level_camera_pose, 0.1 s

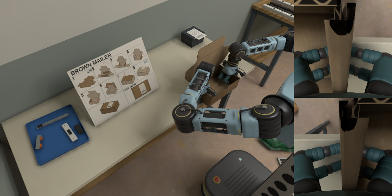R 448 920 922, 0 100 1, -80 0 -61, 5, tips 19 -6 108, 19 14 108, -19 14 108, -19 -7 108. L 267 923 783, 0 100 -1, -79 -1 -61, 5, tips 19 7 108, 19 -14 109, -19 -14 109, -19 7 107. Base. Camera 1720, -1 75 66, 100 2 0
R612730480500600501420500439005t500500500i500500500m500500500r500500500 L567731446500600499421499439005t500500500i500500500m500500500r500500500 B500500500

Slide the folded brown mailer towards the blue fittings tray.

R612730480500600501420500439000t500503497i500493496m500493496r500505495 L567731446500600500421500439000t500496497i500505497m500505497r500491491
